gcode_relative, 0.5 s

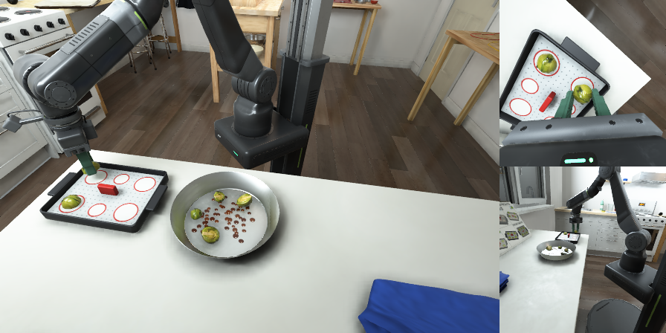R 606 71 858, 0 0 -100, 0 -100 0, 35. Camera 531 680 1280, -42 -62 -66, -84 54 3

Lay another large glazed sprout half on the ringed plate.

G91 G1 X-0.9 Y0.9 Z-5.1 A0.0 B0.0 C0.0 S25.0
